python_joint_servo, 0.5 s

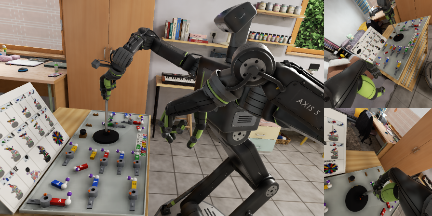R joints 115 30 -113 101 83 -102 133, 496 -203 221, 0 0 -100, 37 -93 0, 0, tips 14 41 124, 23 50 124, 6 60 125, -10 40 58, -21 40 54. L joints 99 88 -71 117 112 -79 -12, 364 328 310, 0 0 -100, -71 71 0, 31, tips 15 -24 125, 24 -70 126, 6 -70 125, -10 -40 66, -21 -39 59. Torso joints 387. Base. Camera 558 697 547, -32 -87 -37, -95 30 11
right.servo_j([2.010, 0.528, -1.981, 1.768, 1.441, -1.777, 2.322])
right.gripper.move(0.000)
right.move_thumb(0.014, 0.041, 0.124)
right.move_index(0.023, 0.050, 0.124)
right.move_middle(0.006, 0.060, 0.125)
right.move_ring(-0.010, 0.040, 0.058)
right.move_little(-0.021, 0.040, 0.054)
left.servo_j([1.735, 1.542, -1.232, 2.050, 1.958, -1.374, -0.206])
left.gripper.move(0.031)
left.move_thumb(0.015, -0.024, 0.125)
left.move_index(0.024, -0.070, 0.126)
left.move_middle(0.006, -0.070, 0.125)
left.move_ring(-0.010, -0.040, 0.066)
left.move_little(-0.021, -0.039, 0.059)
torso.move(0.387)
base.move(0.000, 0.000, 0.000)

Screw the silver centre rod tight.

right.servo_j([2.020, 0.324, -2.149, 1.350, 1.901, -1.905, 2.820])
right.move_thumb(0.016, 0.062, 0.115)
right.move_index(0.022, 0.047, 0.123)
right.move_middle(0.005, 0.048, 0.120)
right.move_ring(-0.010, 0.041, 0.057)
right.move_little(-0.021, 0.041, 0.051)
left.servo_j([1.736, 1.543, -1.231, 2.056, 1.958, -1.373, -0.202])
left.move_index(0.024, -0.070, 0.125)
left.move_middle(0.006, -0.071, 0.125)
left.move_little(-0.022, -0.039, 0.058)
